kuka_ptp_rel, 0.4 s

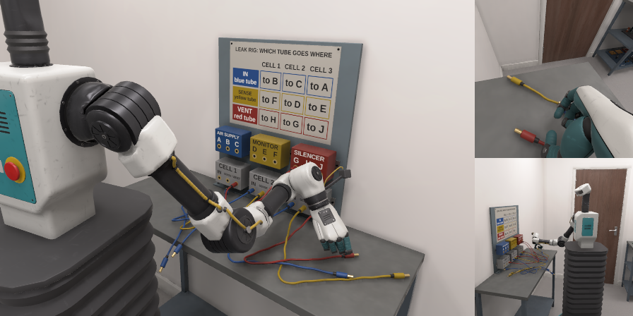R joints 21 24 71 -13 -101 143, 431 -542 56, 35 -25 -90, -81 -56 -16, 11, tips 18 28 106, 17 65 108, 6 43 74, -10 40 66, -21 39 60. Torso joints 442. Base. Camera -452 -601 636, 86 37 -36, 40 -91 1

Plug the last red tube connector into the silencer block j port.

PTP_REL {A1 1.62, A2 -1.47, A3 -4.15, A4 -1.32, A5 1.97, A6 1.51}
GRIP(11.3)
